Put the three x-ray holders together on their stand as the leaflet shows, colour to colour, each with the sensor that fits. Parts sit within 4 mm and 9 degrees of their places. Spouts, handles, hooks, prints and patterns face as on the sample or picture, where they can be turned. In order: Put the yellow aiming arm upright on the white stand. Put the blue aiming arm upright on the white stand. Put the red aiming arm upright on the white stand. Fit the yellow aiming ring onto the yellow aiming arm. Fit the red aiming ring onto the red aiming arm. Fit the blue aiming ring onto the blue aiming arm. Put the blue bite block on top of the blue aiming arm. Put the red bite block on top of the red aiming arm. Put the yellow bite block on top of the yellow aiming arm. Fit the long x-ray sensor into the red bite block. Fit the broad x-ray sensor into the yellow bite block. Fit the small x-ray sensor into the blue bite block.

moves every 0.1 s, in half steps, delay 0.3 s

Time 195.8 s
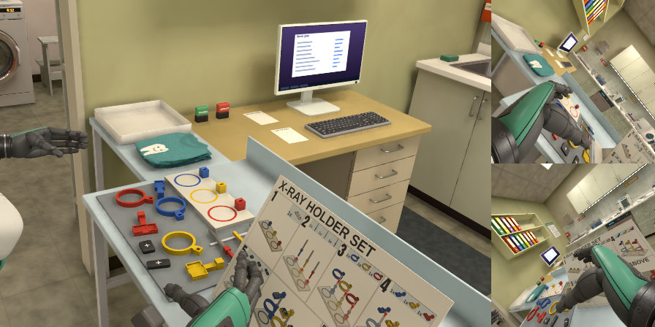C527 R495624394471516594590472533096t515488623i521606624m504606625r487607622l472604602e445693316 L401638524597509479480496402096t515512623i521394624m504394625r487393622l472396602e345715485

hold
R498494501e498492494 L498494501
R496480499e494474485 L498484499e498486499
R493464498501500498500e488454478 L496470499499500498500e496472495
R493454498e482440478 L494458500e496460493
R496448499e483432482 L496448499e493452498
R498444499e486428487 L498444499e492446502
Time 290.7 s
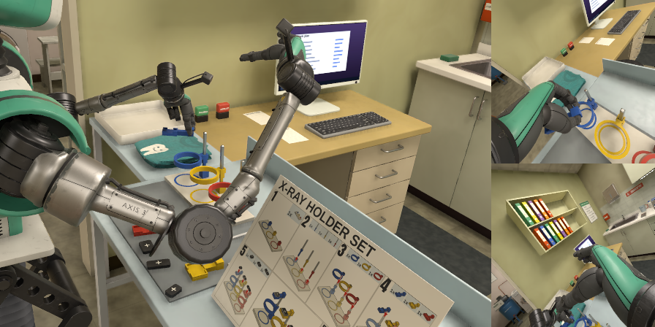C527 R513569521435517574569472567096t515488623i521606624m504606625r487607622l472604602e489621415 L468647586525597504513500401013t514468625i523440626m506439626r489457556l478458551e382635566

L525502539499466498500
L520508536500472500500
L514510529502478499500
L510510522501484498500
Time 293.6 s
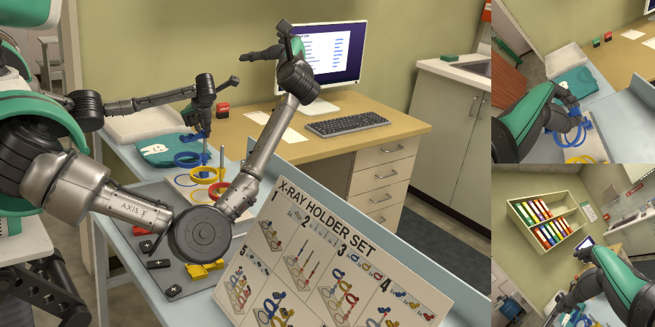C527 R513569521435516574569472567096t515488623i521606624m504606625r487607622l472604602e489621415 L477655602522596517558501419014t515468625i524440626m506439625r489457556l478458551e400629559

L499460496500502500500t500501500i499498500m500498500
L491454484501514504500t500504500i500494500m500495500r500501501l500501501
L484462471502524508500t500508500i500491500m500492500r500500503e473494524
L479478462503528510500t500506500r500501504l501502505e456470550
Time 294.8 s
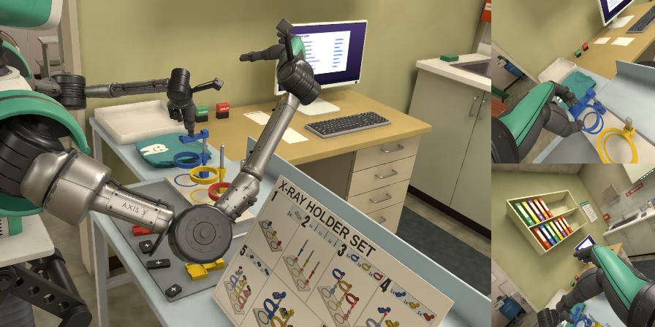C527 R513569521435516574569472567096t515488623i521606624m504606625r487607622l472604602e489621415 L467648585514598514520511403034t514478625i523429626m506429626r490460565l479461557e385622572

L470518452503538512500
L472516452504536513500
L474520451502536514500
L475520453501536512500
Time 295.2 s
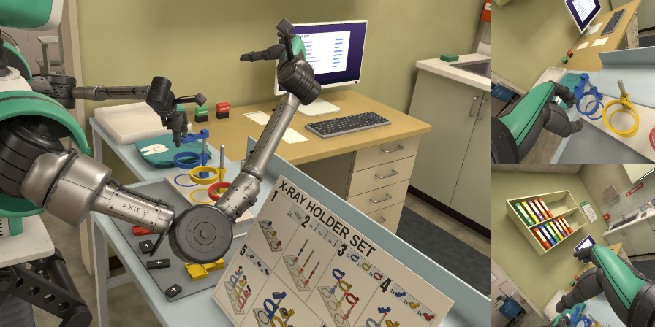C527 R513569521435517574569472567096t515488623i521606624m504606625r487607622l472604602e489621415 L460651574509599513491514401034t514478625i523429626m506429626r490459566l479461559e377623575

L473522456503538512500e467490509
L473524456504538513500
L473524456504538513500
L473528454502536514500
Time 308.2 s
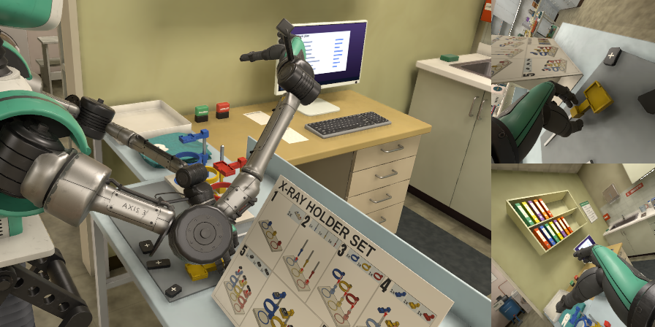C527 R513569521435517574569472567096t515488623i521606624m504606625r487607622l472604602e489621415 L496694493523597511454500589033t515477625i523429626m506429625r490460566l479461559e407631552

L500500500t500494500i500508500m500505500
Lt500495500i500507500m500505500
Lt500495500i500507500m500505500
Lt500499500i500503499m500505500
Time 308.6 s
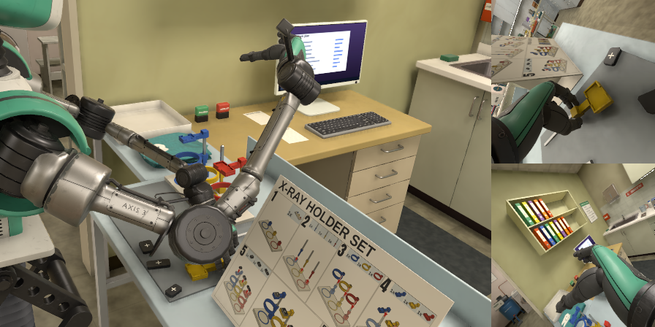C527 R513569521435517574569472567096t515488623i521606624m504606625r487607622l472604602e489621415 L496694493523597511454500589023t515472625i523436626m506433625r490460566l479461559e407631552

Lt500500499m500505500
Lm500506500
Lt501490498i499506499m500502499
Lt502479494i499510497m500504496r500499498l500500498
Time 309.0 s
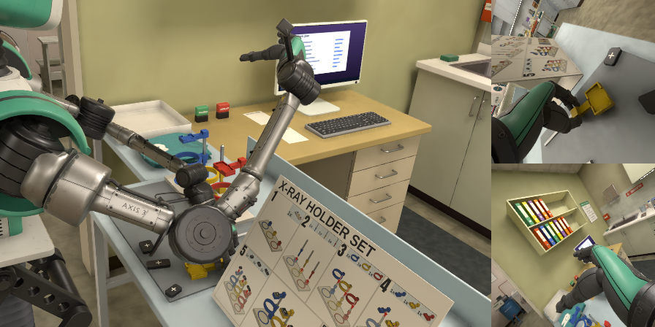C527 R513569521435517574569472567096t515488623i521606624m504606625r487607622l472604602e489621415 L496694493523597511454500589017t515471625i524440626m506439626r490460566l479461559e407631552

Lt503471490i498514495m500509494r500500497
Lt503471489i497515494m499511494r500500497l501500497
Lr500500497
Lt503473490r500500497l501500498
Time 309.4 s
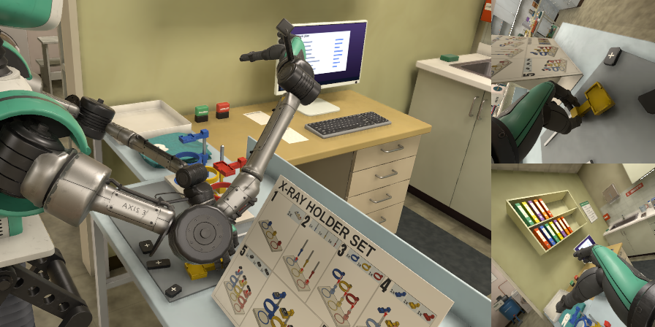C527 R513569521435517574569472567096t515488623i521606624m504606625r487607622l472604602e489621415 L496694493523597511454500589014t515469625i524441626m506440625r490459565l479461558e407631552

Lr500500497l500500498
hold
Lm500511495r500500497l500500498
L500488500
L498470501r500499498l500499498
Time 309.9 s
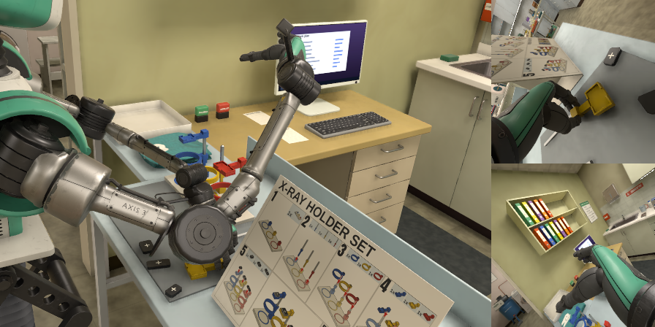C527 R513569521435517574569472567096t515488623i521606624m504606625r487607622l472604602e489621415 L496694493523597511454500589013t514469625i524441626m505440625r490460560l479461555e407631552

L499448504
L500430506e502466522
L498414517r499499499l500499499
L497408534
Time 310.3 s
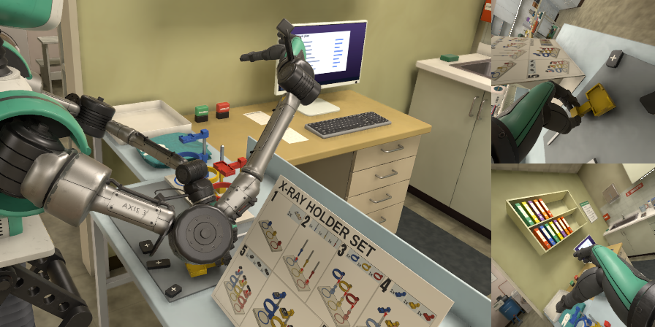C527 R513569521435516574569472567096t515488623i521606624m504606625r487607622l472604602e489621415 L496690493523597511454500589013t514469624i524441626m506440625r491459558l479460552e407630553

L497410551500498500500
L497416563500496500500t504473490r500498499l500499499
L497422573
L498430582501496502500
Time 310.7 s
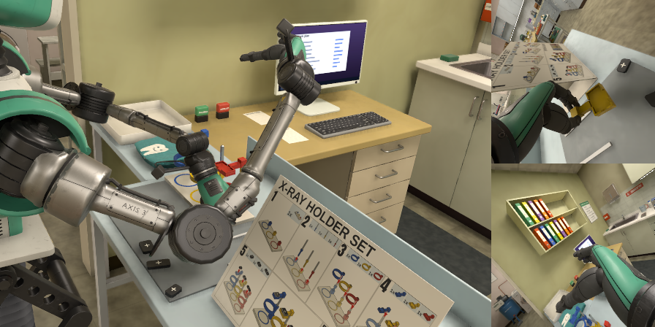C527 R513569521435516574569472567096t515488623i521606624m504606625r487607622l472604602e489621415 L496673498523597512454500589013t514469624i524441626m506440625r490458557l478459551e406623559

L497438586
L496446590500496500500e471470531
L495452595500496500500
L496456599500496500500
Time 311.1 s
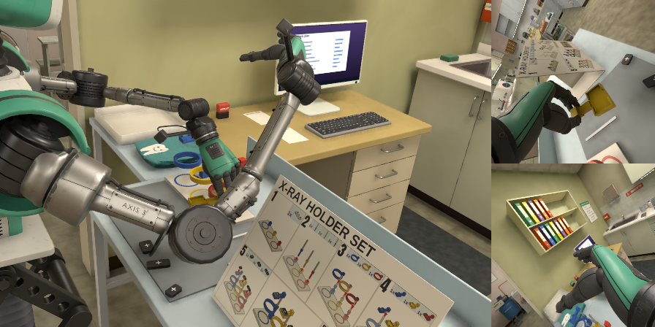C527 R513569521435516574569472567096t515488623i521606624m504606625r487607622l472604602e489621415 L495657514523597513452500588013t514469624i524441626m506440625r490457556l478458550e401616566

L496462599500496500500
L495468601501496502500
L495474603501496502500
L496480605500496500500
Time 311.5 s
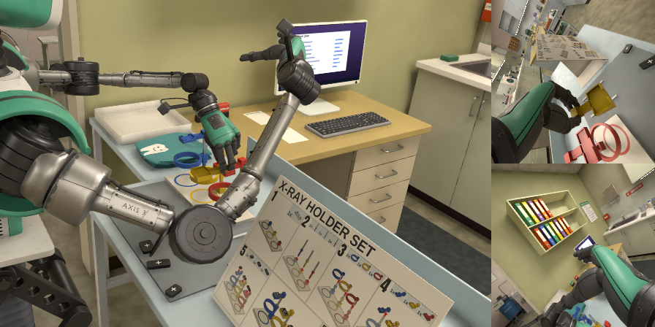C527 R513569521435517574569472567096t515488623i521606624m504606625r487607622l472604602e489621415 L494647534523596513450500586013t514469624i524441626m506440625r490457556l478458550e395611572

L496488605e489486507
L496494605500496500500e495484505
L495504597
L496516584
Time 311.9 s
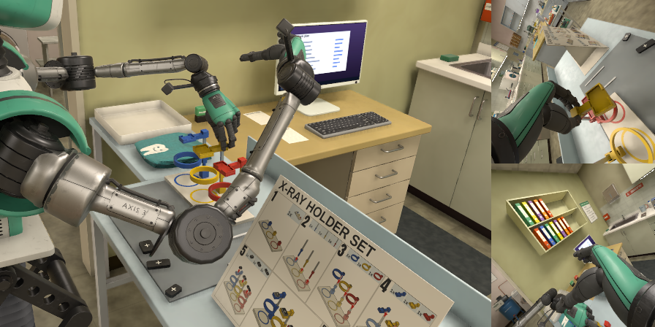C527 R513569521435517574569472567096t515488623i521606624m504606625r487607622l472604602e489621415 L493642556522597513447501585013t514469624i524441626m506440625r490457556l478458550e391608574

L499526565502498499500
L499532540
L499528519502498501500
hold
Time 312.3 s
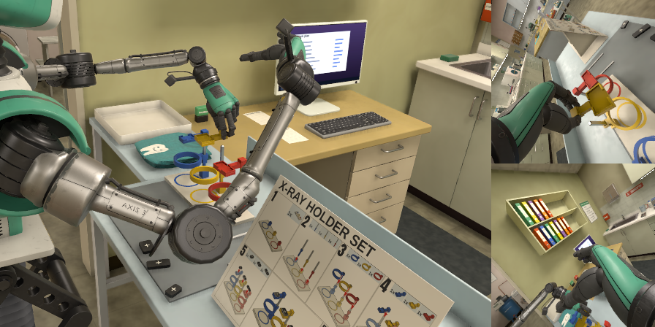C527 R513569521435517574569472567096t515488623i521606624m504606625r487607622l472604602e489621415 L493644575522597513446501584013t514469624i524441626m506440625r490457556l478458550e391607575

L500502500t505473490i497516494
hold
hold
L498500499495492505500
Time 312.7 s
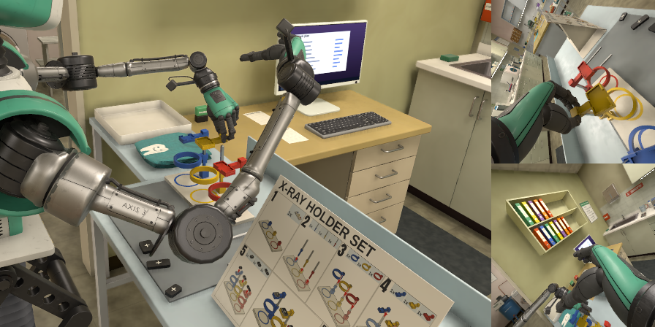C527 R513569521435517574569472567096t515488623i521606624m504606625r487607622l472604602e489621415 L493648579522597514445500584013t514469624i524441626m506440625r490457556l478458550e392608574

L498502499492486508500
L499506498493488506500
L500510500
L500514500
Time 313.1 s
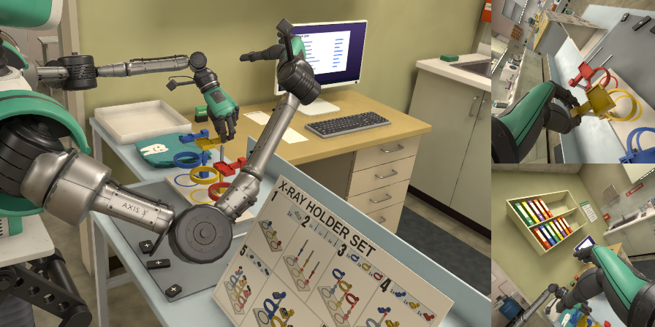C527 R513569521435517574569472567096t515488623i521606624m504606625r487607622l472604602e489621415 L492648579519597513442500581013t515469625i524441626m506440625r490457556l478458550e392608574

L500514500
L500514500
L500514500
L500516500
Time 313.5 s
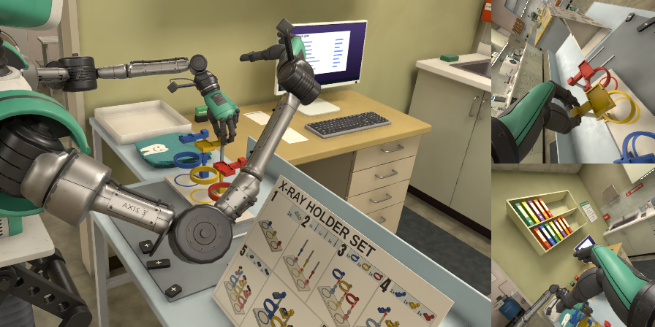C527 R513569521435517574569472567096t515488623i521606624m504606625r487607622l472604602e489621415 L492651579517598512439501579013t515469625i524441626m506440625r490457556l478458550e392609574

L501520502501500502500
L501524504
L501528504
L501528504
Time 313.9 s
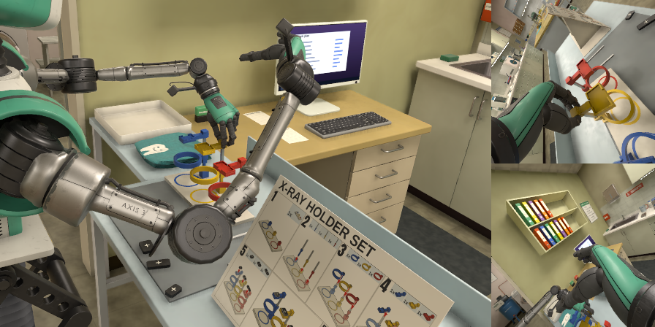C527 R513569521435517574569472567096t515488623i521606624m504606625r487607622l472604602e489621415 L492653579517598512439501579013t514469624i524441626m506440625r490457556l478458550e392610573

L501526502
L499522502
hold
hold
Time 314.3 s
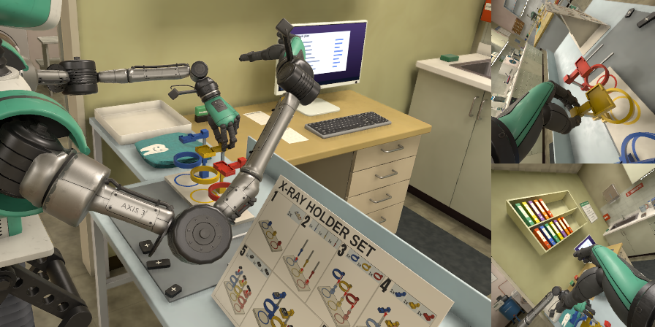C527 R513569521435517574569472567096t515488623i521606624m504606625r487607622l472604602e489621415 L493655579517598512439501579013t514469624i524441626m506440625r490457556l478458550e393611573

hold
L498508501500500500500t505479493i498512495m500508497
L499502498t502493498i499504499m500503499
L500500500t500501500i500499500m500499500
L500498500t500501500i500499500m500499500
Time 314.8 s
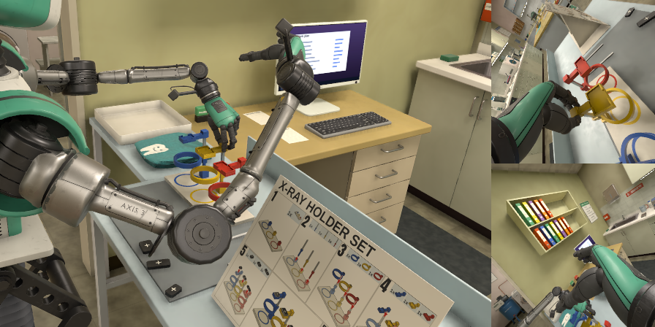C527 R513568521435517574569472567096t515488623i521606624m504606625r487607622l472604602e489621415 L493656579517598512439501579013t514469624i524441626m506440625r490457556l478458550e393611572

L498486501t500501500i500498500m500498500
L498470499t500501500i500498500m500498500
L495454495t500505500i500493500m500495500r500501501l500501501e494476510
L489448489t501508499i500489499m500491500r500501502l501503503
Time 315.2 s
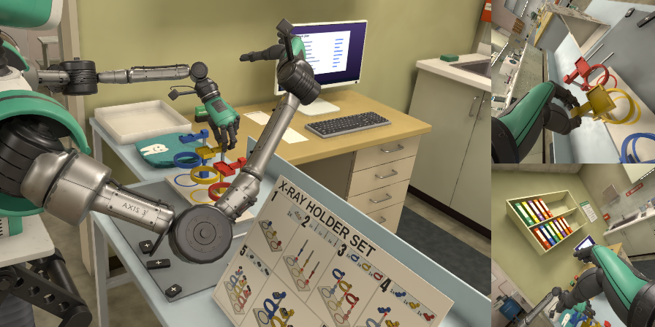C527 R513569521435517574569472567096t515488623i521606624m504606625r487607622l472604602e489621415 L493656579517598512439501579017t514471625i524440626m506438625r490457556l478458550e393611573

L480450479t501505499i500492499m500493500r500502506l500501504
L471462471t501502500r500501504l501502504
L473480470r500501507l501501505
L479496477r500501505
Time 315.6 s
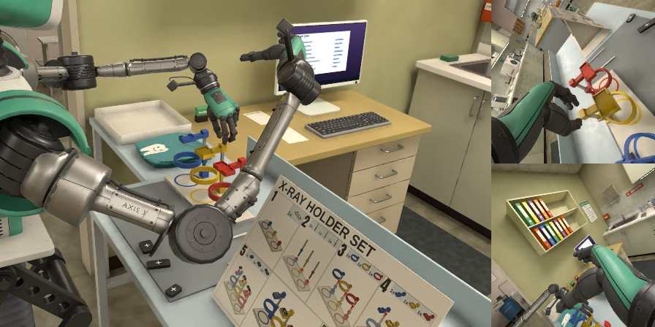C527 R513569521435517574569472567096t515488623i521606624m504606625r487607622l472604602e489621415 L492647578517598512439501579028t514476624i524433626m506433625r490458557l478459552e391607575

L488502487r500501503l500499503
Lr500500501l500500502
hold
hold
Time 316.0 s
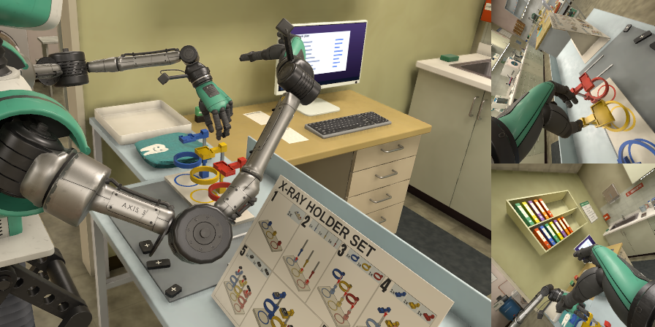C527 R513569521435517574569472567096t515488623i521606624m504606625r487607622l472604602e489621415 L487643572517598512439501579034t515478624i524429625m506429625r490460565l479461558e385607577

hold
hold
Lt500501500i500498501
Lt500508501i499490502m500508496
Lt500520501i496478501m499524477
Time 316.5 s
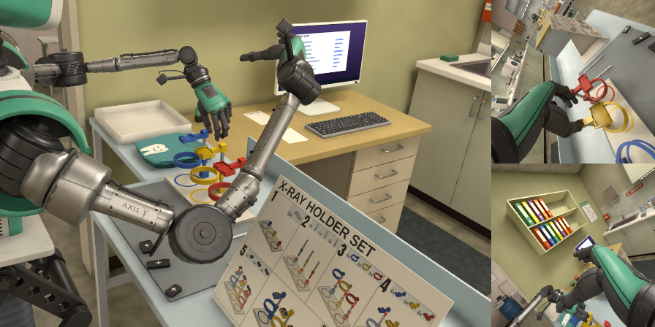C527 R513569521435517574569472567096t515488623i521606624m504606625r487607622l472604602e489621415 L486643571517598512439501579034t515478624i524429625m506429625r490460566l479461560e384607577

Lt500528499i494473498m500524462
Lt500525497i494478496m500514463
Li496488497m501505478
Li497495499m501501489
Lm500501494
